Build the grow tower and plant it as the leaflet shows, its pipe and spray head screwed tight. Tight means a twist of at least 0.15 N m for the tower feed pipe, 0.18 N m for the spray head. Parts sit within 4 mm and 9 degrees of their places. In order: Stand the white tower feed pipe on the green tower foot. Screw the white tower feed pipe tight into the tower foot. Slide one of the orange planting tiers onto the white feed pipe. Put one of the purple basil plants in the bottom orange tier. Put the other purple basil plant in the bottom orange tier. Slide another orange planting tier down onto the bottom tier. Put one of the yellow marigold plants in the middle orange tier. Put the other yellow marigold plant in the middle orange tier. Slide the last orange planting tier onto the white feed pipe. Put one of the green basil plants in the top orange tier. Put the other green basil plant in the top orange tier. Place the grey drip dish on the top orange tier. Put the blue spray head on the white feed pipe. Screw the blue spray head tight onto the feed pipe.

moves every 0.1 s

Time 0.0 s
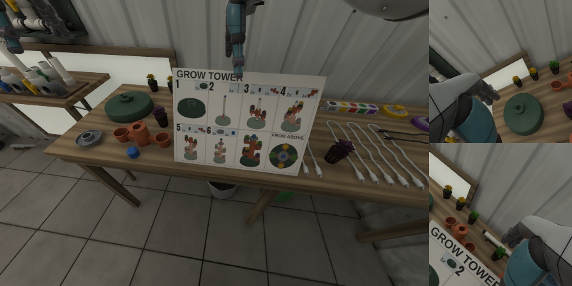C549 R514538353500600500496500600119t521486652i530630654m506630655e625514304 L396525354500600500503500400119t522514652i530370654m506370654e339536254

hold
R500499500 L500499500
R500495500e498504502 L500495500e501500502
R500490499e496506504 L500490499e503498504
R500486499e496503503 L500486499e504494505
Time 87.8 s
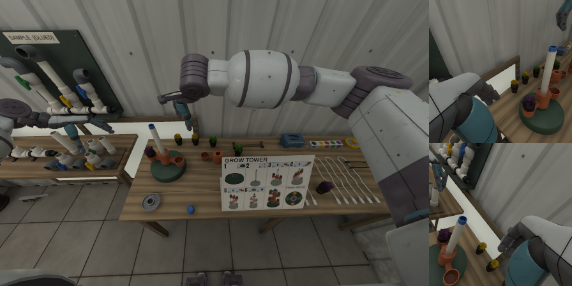C549 R473600365499600501450499587070t521513653i530603655m505603654e603552332 L361628363537591480453500412119t522514652i530370654m506370654e337580242

R559508492499483500500e566503465
R559508493499483500500e563502461
R555509493499484500500e556502461
R536505496499489500500
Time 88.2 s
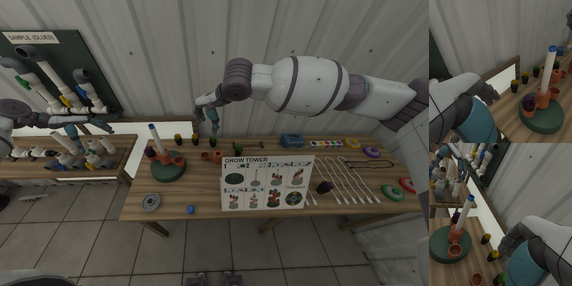C549 R496603362499600501432499573070t521513653i530603655m505603654e627553317 L361628363537591480453500412119t522514652i530370654m506370654e336580242

hold
R500502500
R498501501
hold
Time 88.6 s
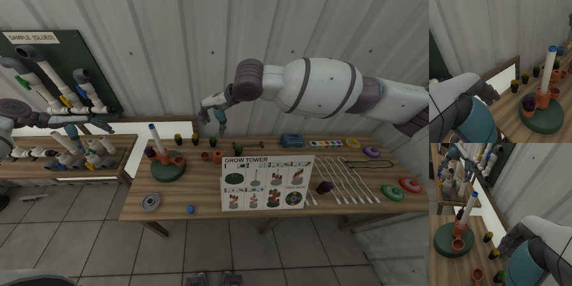C549 R500604361499600500429500570070t521513653i530603655m505603654e631553314 L361629363537591480452500412119t522514652i530370654m506370654e337580242

R513501499500497500500
R535504495500491500500
R553507493500485500500
R560508492500483500500e545497453
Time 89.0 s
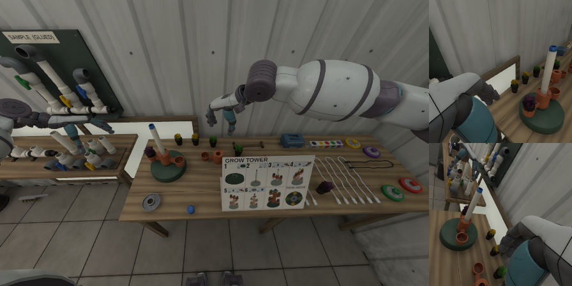C549 R511605360500600500422500562070t521513653i530603655m505603654e640553305 L361629363537590480453500412119t522514652i530370654m506370654e337580242

R560507492500483500500e540496453
R559507493499483500500e536497454
R558508493499483500500e531499457
R559509493499483500500e527500459
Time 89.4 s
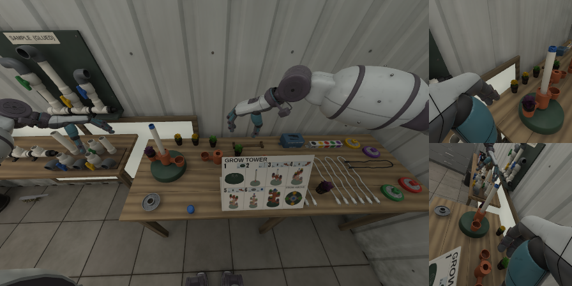C549 R534608357499600500409499542070t521513653i530603655m506603654e655552287 L361629364537591480453500412119t522514652i530370654m506370654e337581242

R559508493499483500500e523500462
R560507493499483500500e519499465
R559507492499483499500e516499468
R559507492499483499500e513499471
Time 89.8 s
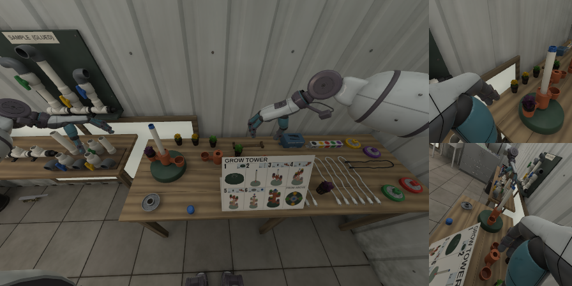C549 R557611354499600500402499520070t521513653i530603655m505603654e663551272 L361628363537591480453500412119t522514652i530370654m506370654e336580242

R558507493499483499500e511498474
R559508493499483499500e509498478
R559508493499483499500e507498482
R560508493499483499500
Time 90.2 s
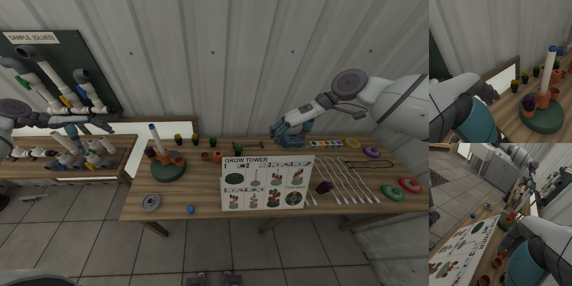C549 R580614351499600500400499497070t521513653i530603655m506603654e667551262 L361629363537591480453500412119t522514652i530370654m506370654e337581242

R559507493499483499500
R559508492499483499500
R559508492499483499500
R559508492499483499500
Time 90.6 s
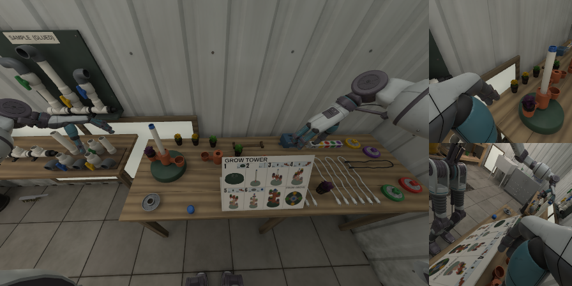C549 R603617348499600500404499474070t521513653i530603655m506603654e669551257 L361628363537591480453500412119t522514652i530370654m506370654e337580242

R559507493500482499500
R559508493500482499500
R559508492499483498500e500497501
R559508492499483498500
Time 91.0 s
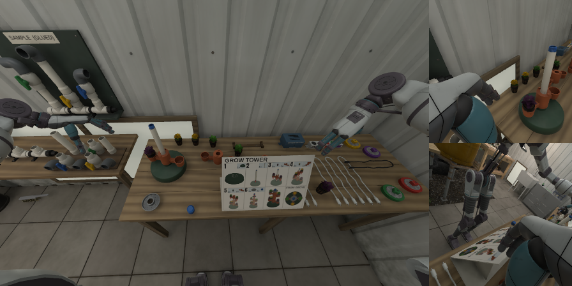C549 R627620345498600500413499451070t521513653i530603655m506603654e669551255 L361628363537591480453500412119t522514652i530370654m506370654e337580242

R558510493499482498500
R555518493499481498500
R544530495499481498500
R527544497500481498500
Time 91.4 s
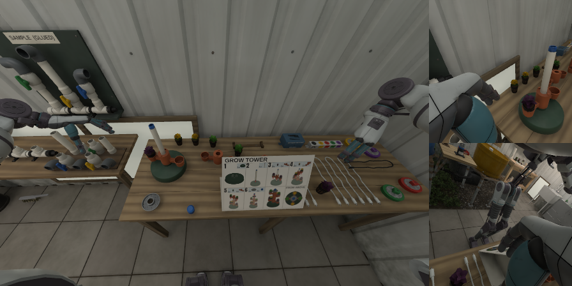C549 R648626342499600500427499431070t521513653i530603655m506603654e669552257 L361628364537591480452500412119t522514652i530370654m506370654e337581242

R512555499500482499500
R504559500500483498500e492515520
R501559500500486498500e491515521
R500556500500488499500
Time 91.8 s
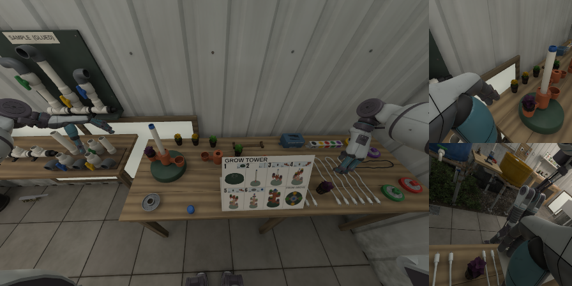C549 R651649341500600500445499417070t521513653i530603655m505603654e666558264 L361629363537591480452500412119t522514652i530370654m506370654e337580242

R500547500500492499500
R500534500500495499500
R500519500
R499508499501499500500
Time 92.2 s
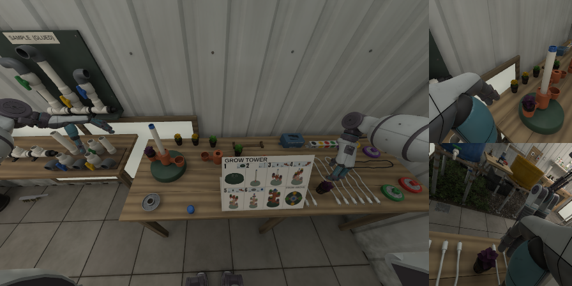C549 R651664342500600499452499412070t521513653i530603655m505603654e663563268 L361629364537591480452500412119t522514652i530370654m506370654e337581242

hold
hold
hold
R500504497
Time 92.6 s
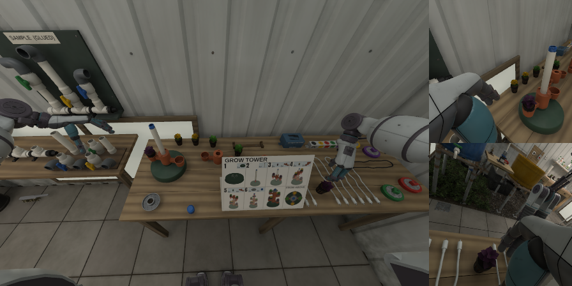C549 R651664342500600500452500412070t521513653i530603655m505603654e663563268 L361629364537591480452500412119t522514652i530370654m506370654e337581242

R500509492
R499518484
R499524478
R498528475
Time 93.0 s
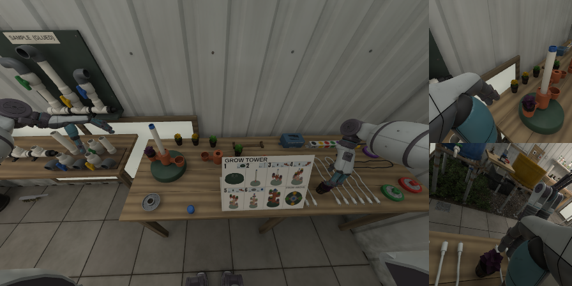C549 R651670336500600500452500412070t521513653i530603655m505603654e664564265 L361629364537591480452500412119t522514652i530370654m506370654e337581242

R499528476t500503500i500498500m500498500
R499526485t500506500i500495500m500495500
R500524494t500509500i500492500m500492500e497506505
R499520500t500510500i500490500m500490500
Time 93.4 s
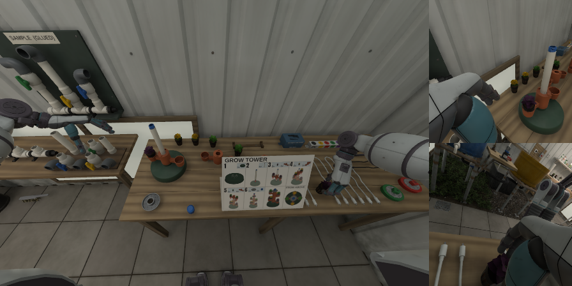C549 R650681330500600500452500412060t521518653i530598655m506598654e664567264 L361629364537591480452500412119t522514652i530370654m506370654e337581243

R500514500t500510500i500489500m500489500
R500508500t500509500i500494500m500495500
Rt500497500i500495500m501500500
R500501500t500501499i500498499m500499499
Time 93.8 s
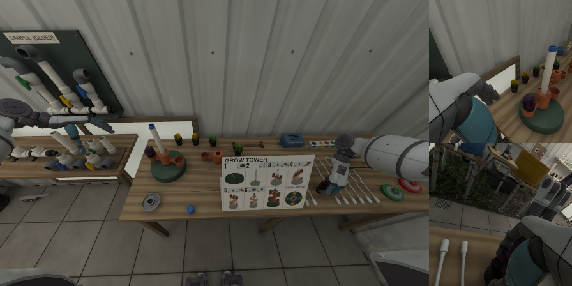C549 R650685330500600500452500412045t521525653i530589655m506591655e664568265 L361629364537591480452500412119t522514652i530370654m506370654e337581242

Rt501506499i499495499m500497499
Rt501512498i499494498m500496499
hold
Rt501511499i500493499m500496500
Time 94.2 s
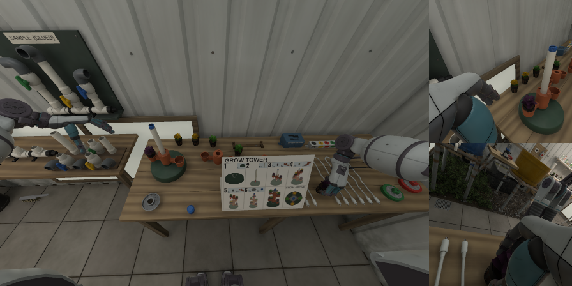C549 R650685329500600500452500412043t521525653i530588654m506590654e663568265 L361629364537591480452500412119t522514652i530370654m506370654e337581242

R500499500
R500493500
R500486500
R500477500
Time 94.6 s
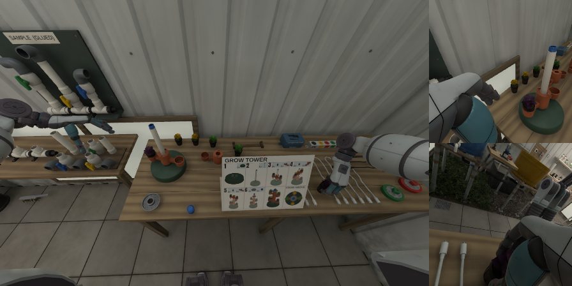C549 R650682329500600500452500412043t521525653i530588655m505590655e664567264 L361629364537591480452500412119t522514652i530370654m506370654e337581242

R500472500
R501475500
R500483500
R500493500499500500500
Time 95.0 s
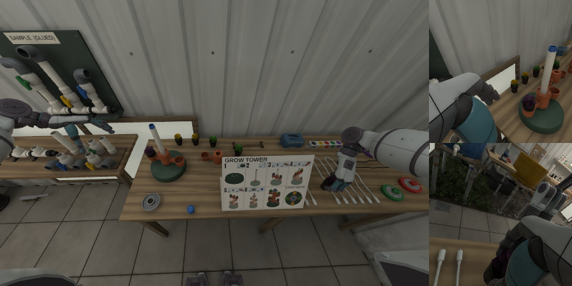C549 R650673330500600500452500412043t521525653i530588655m505590655e666563261 L361629364537591480452500412119t522514652i530370654m506370654e337581243

R500497500
hold
hold
R500500500
R500496500
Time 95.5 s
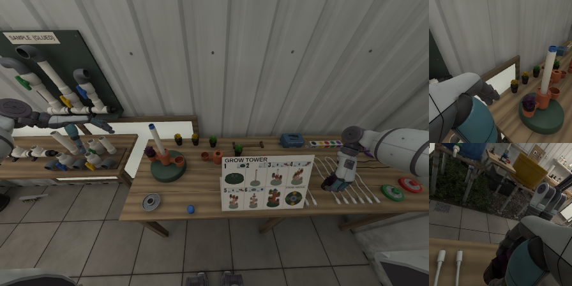C549 R650673329500600500452500412043t521525653i530588655m505590655e666563261 L361629364537591480452500412119t522514652i530370654m506370654e337581242

R500489500
R500476500
R500461500
R499450499
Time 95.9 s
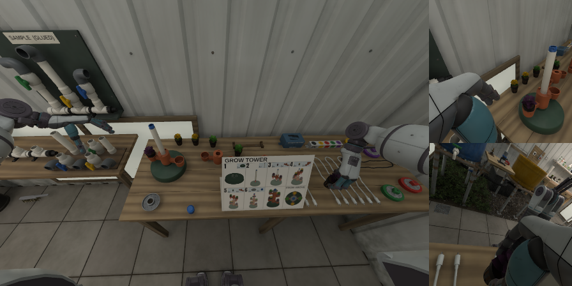C549 R650664329500600500452500412043t521525653i530588655m505590655e667560258 L361629364537591480452500412119t522514652i530370654m506370654e337581242

R497444499
R490446497t500511498m501496499
R479449495
R466459491
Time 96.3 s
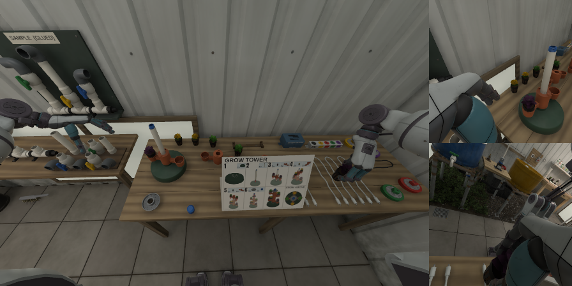C549 R646642328501600500452500412043t521525653i530588655m506590655e670554251 L361629364537591480452500412119t522514652i530370654m506370654e337581242

R455469489e503490492
R448477487e502492496
R446480486
R445481486
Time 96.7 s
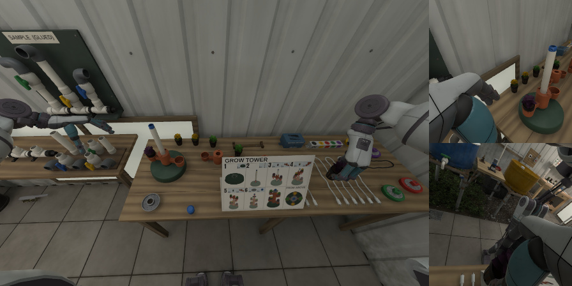C549 R627631323501600500452501412043t521525653i530588655m506590655e671550249 L361628363537591480452500412119t522514652i530370654m506370654e337580242

R446481486
R445482486
R445482486
R445482487
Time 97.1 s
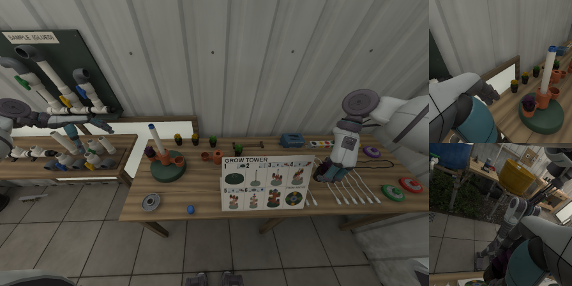C549 R606623317501600500452501412043t521525653i530588655m506590655e670550251 L361628363537591480452500412119t522514652i530370654m506370654e336580242

R445481488
R445481492e492501525
R444481497
R445481507500500501500
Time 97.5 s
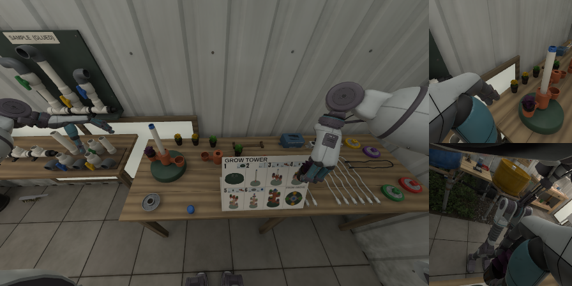C549 R584615314501600500452501412043t521525653i530588655m506590655e667552261 L361628364537591480452500412119t522514652i530370654m506370654e337581242

R446483516
R448483524e476505552
R449483528e473503553
R461486523e477501541
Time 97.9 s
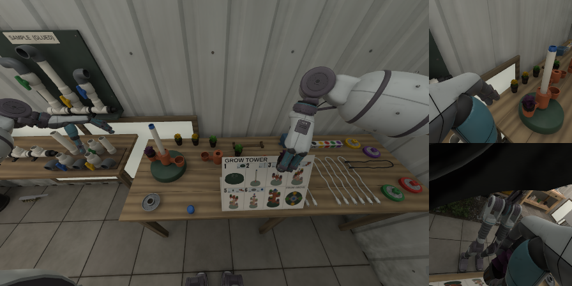C549 R564608322501600500452500412043t521525653i530588655m506590655e658553280 L361628363537591480452500412119t522514652i530370654m506370654e337580242

R479493511
hold
hold
Ri500494499m500495498
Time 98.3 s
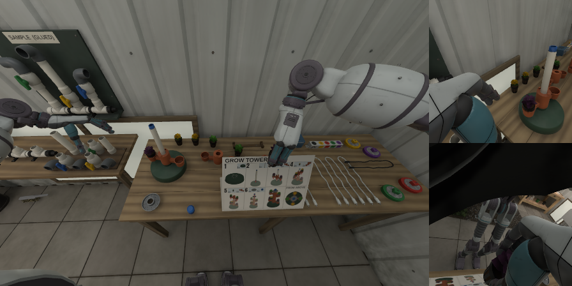C549 R558606325501600500452500412043t521525653i530588655m506590655e655554286 L361628363537591480452500412119t522514652i530370654m506370654e337580242

hold
hold
R499501501
R500501501
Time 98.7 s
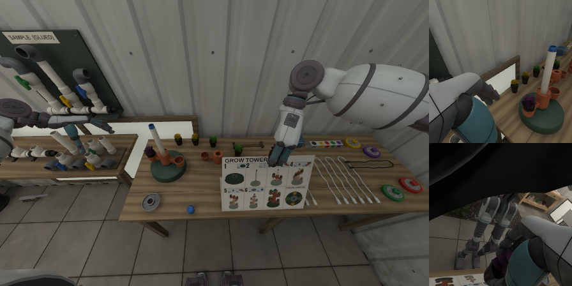C549 R558607325500600500452500412043t521525653i530588655m506590654e656554286 L361629363537591480452500412119t522514652i530370654m506370654e337580242

hold
hold
hold
hold
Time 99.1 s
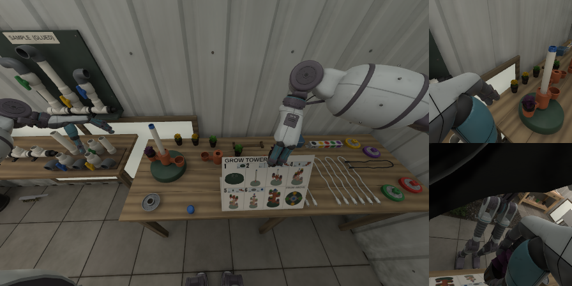C549 R558607325500600500452500412043t521525653i530588655m506590654e655554286 L361628363537591480452500412119t522514652i530370654m506370654e337580242

R481493511
R462486522
R449482530e463498549
R449483531e461496547
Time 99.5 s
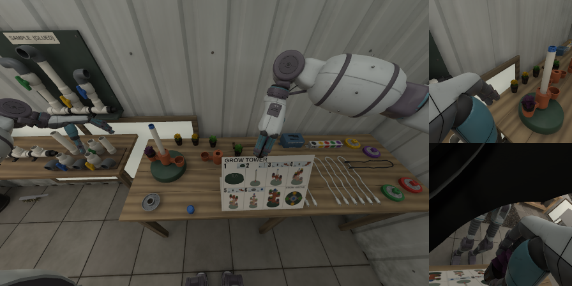C549 R544602334501600499452500412043t521525653i530588655m506590654e647554298 L361628363537591480452500412119t522514652i530370654m506370654e337580242

R450483530e460495544
R452483528e459496541
R453482527e458494538
R452484528e456494535
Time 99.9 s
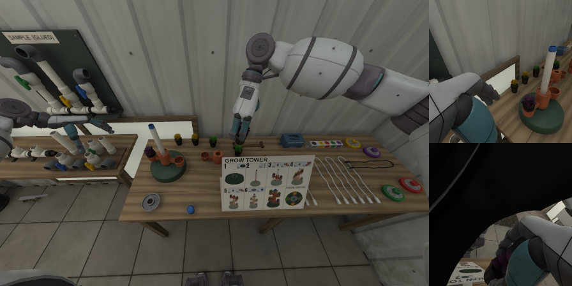C549 R525595345501600499452500412043t521525653i530588655m506590654e630552315 L361628363537591480452500412119t522514652i530370654m506370654e336580242

R450491527e455496533
R449500525e454500529
R451516519e458507525
R454528514e461512520
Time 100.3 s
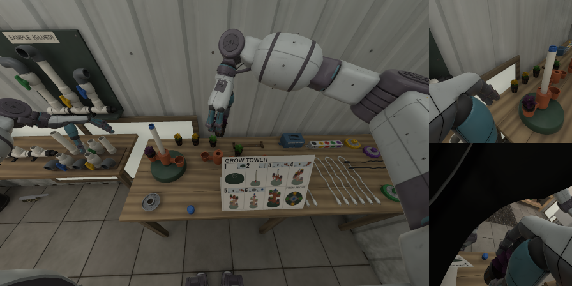C549 R505596354501600499452500412043t521525653i530588655m506590654e612552327 L361628363537591480452500412119t522514652i530370654m506370654e337580242

R458539510e465519516
R460542508e466521513
R461542507e466520511
R460544506e465521510
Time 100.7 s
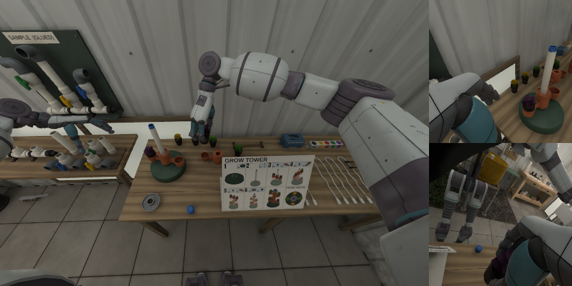C549 R489613358501600499452500412043t521525653i530588655m506590654e597559333 L361628363537591480452500412119t522514652i530370654m506370654e336580242

R460544507e464521508
R460544507e462522507
R461543507e461521506
R461544506e460522504
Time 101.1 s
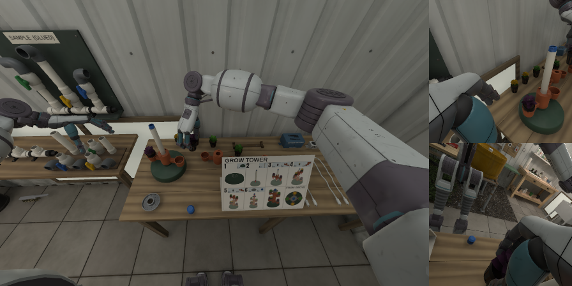C549 R473630361501600499452500412043t521525653i530588655m506590654e581568337 L361628363537591480452500412119t522514652i530370654m506370654e337580242

R460544507e459522503
R461543507e458521501
R463544506e459521499
R467541505e461519497
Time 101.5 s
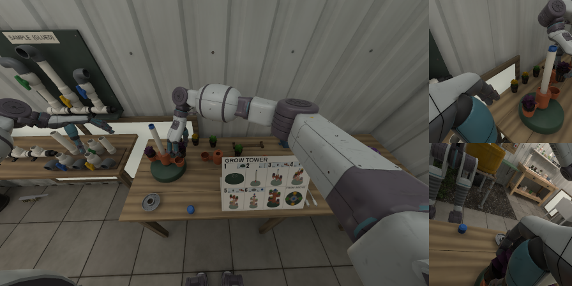C549 R457647363501600499452499412043t521525653i530588655m506590654e564576337 L361628363537591480452500412119t522514652i530370654m506370654e337580242

R476532504e470515497
R485522503e481510497
R494512502
hold
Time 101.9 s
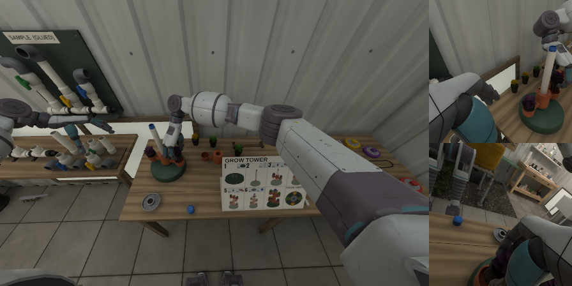C549 R451654364501600500452500412043t521525653i530588655m506590654e554581336 L361628364537591480452500412119t522514652i530370654m506370654e337581242

hold
hold
hold
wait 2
R501499499
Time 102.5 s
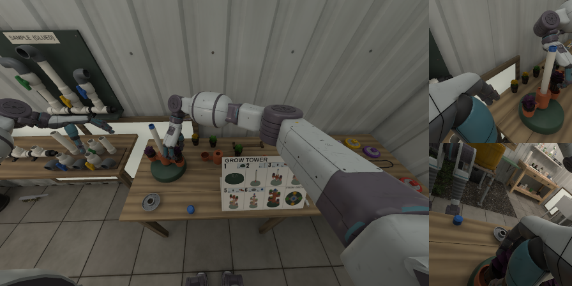C549 R451655364500600500452500412043t521525653i530588655m506590654e554581336 L361629364537591480452500412119t522514652i530370654m506370654e337581242

Rt502511498
hold
hold
R500504499
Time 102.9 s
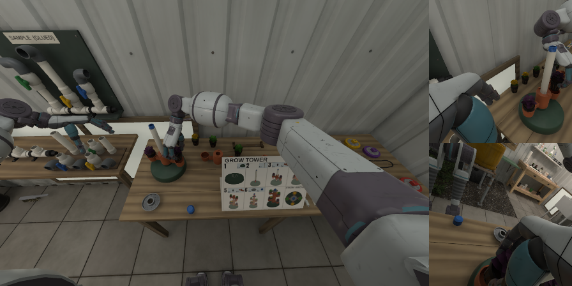C549 R452654364500600500452500412043t522525653i530588655m506589654e555581336 L361629364537591480452500412119t522514652i530370654m506370654e337581242

R499508499
R499513499
R500515500
R500516500
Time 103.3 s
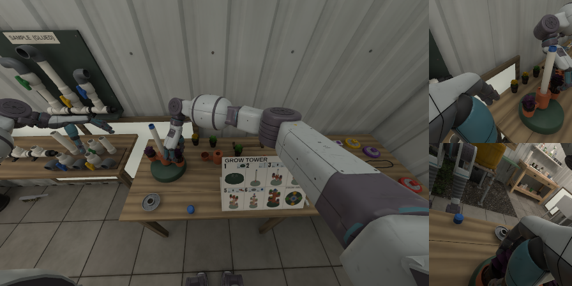C549 R451659364500600500452500412043t522525653i530588655m506589654e554583336 L361629364537591480452500412119t522514652i530370654m506370654e337581242

R500516500
R500515500
R500514500
R500510500t500511498e498502500
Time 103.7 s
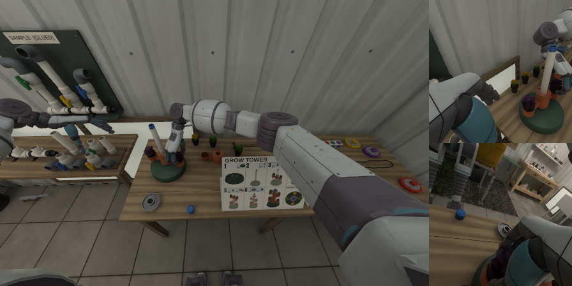C549 R452665364500600500452500412043t522525653i530588655m506589654e552587334 L361629364537591480452500412119t522514652i530370654m506370654e337581242

R500506500
hold
hold
hold
hold
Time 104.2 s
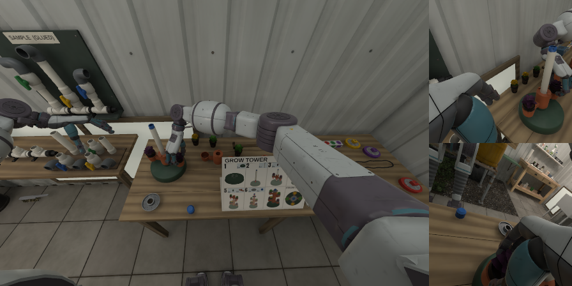C549 R452666364500600500452500412043t522525653i530588655m506589654e552586334 L361628363537591480452500412119t522514652i530370654m506370654e337580242

Re499490504
R499500500e498479507
Re496472509
Re495472508
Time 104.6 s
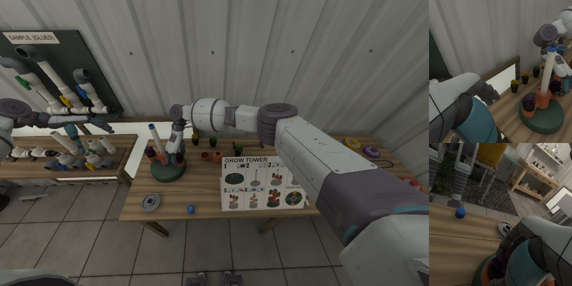C549 R451666364501600500452500412043t522525653i530588655m506589654e551580337 L361628363537591480452500412119t522514652i530370654m506370654e337580242

Re494473508
Re493473507
Re494478505
hold
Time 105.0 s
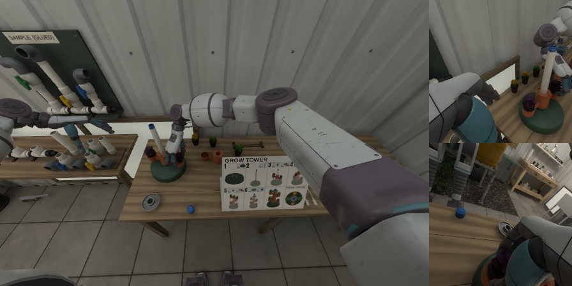C549 R452666364501600500452500412043t522525653i530588655m506589654e549569339 L361628363537591480452500412119t522514652i530370654m506370654e337580242

Rt499511498
hold
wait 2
R500500500t500510498i500495499m500496499
R500499500t500504500i500498500m500498500
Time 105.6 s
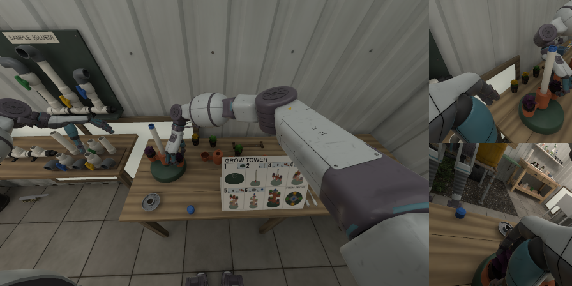C549 R452666364500600500452500412043t521525653i530588655m506590654e549569339 L361628363537591480452500412119t522514652i530370654m506370654e337580242

Rt500499500i500501500m500501500
R500499500
Ri500501500m500501500
R500498500t500499500i500501500m500501500
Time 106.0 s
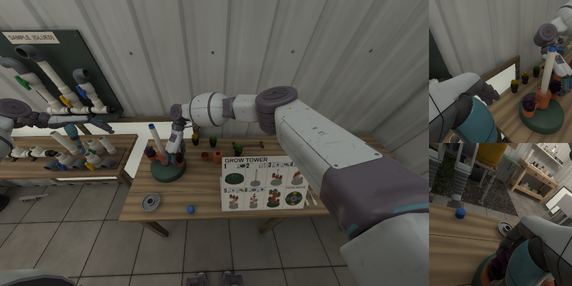C549 R452666364501600500452500412047t521523653i531589655m506591654e549568339 L361628363537591480452500412119t522514652i530370654m506370654e337580242

R500493500500500501500t500498500i500503500m500502500
R501486500t500494500i500507500m500506500
R503475500502498503500t500492500i500510500m500509500e514483503
R506467501503497506500t501500500i499502500m500501500e523478504
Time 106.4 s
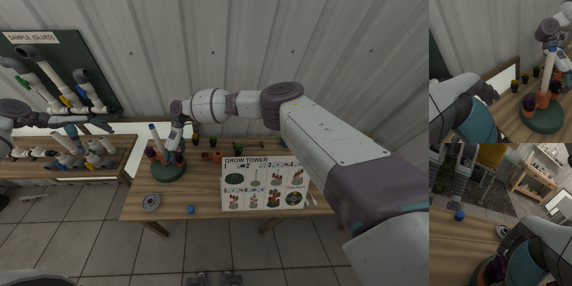C549 R452659364498600502454501411061t521517653i531598655m506599654e552565340 L361628363537591480452500412119t522514652i530370654m506370654e337580242

R516464504505496510500t501499500i499502500m500501500e539478503
R528468507505496512500t500497500i500504500m500504500e552486500
R543479511505495513500t500492500i500508500m500508500e561494495
R553489515505495514500t500490500i500510500m500510500e564502490
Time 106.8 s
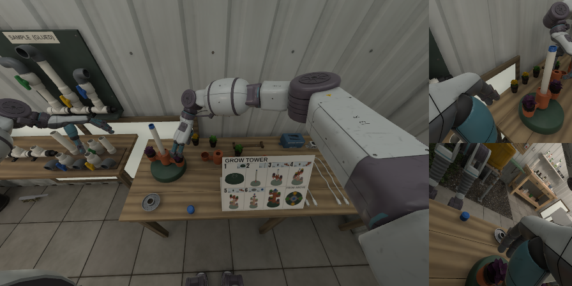C549 R464648367481598509459500409070t521513653i530603655m506603654e571558340 L361628363537591480453500412119t522514652i530370654m506370654e337580242

R557498516505495513500t500493500e563509486
R558501517505495513500e559511483
R557502517504495512500m500501500e554512481
R557503517504495513500e550513479
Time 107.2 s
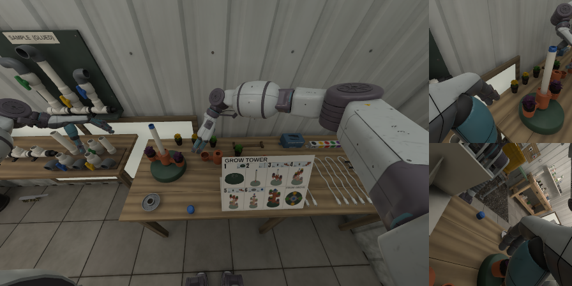C549 R486647374463592514465500406080t521508653i530608655m506608654e595562334 L361628363537591480453500412119t522514652i530370654m506370654e337580242

R556508517504495513500e545516478
R556514517504495513500e539519478
R552523516504495513500e531524479
R548532514504495513500e523528480
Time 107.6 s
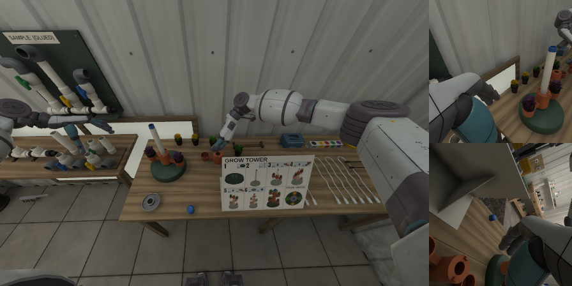C549 R507654381446583515472499404080t521507653i530608655m506608654e611570325 L361628363537591480453500412119t522514652i530370654m506370654e336580242

R543537513503496511500e514528483
R539534512503496510500e508530485
R528526509e503528488
R519519505501499503500
